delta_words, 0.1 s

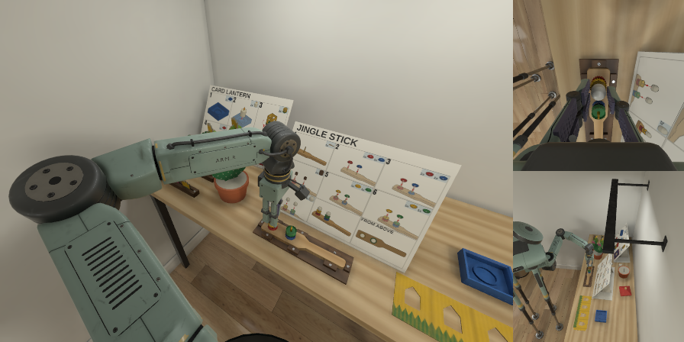R 50 469 385, 0 100 0, 54 0 84, 29. Base. Camera 546, 0 62 78, 100 0 0

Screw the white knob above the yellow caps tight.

R right 0 ccw 2 close 9 B500500500
